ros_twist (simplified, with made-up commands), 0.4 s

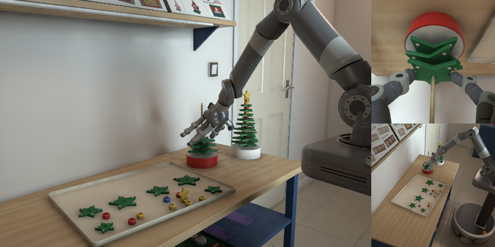R 745 -2 140, 56 1 -83, -3 100 0, 61, tips 0 -43 176, 30 125 156, 0 41 178, -30 121 160. Base. Camera -318 916 482, 78 -59 -20, -60 -80 -1

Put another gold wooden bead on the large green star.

twist: {linear: {x: -0.102, y: 0.003, z: 0.062}, angular: {x: 0.00, y: 0.01, z: 0.11}}
gripper: {position: 0.045}
thumb: {thumb_x: 0.000, thumb_y: 0.018, thumb_z: -0.002}
index: {index_x: 0.000, index_y: -0.002, index_z: 0.003}
middle: {middle_x: 0.000, middle_y: -0.026, middle_z: -0.004}
ring: {ring_x: 0.000, ring_y: 0.000, ring_z: 0.000}
cmd_vel: {linear: {x: 0.000, y: 0.000}, angular: {z: 0.000}}
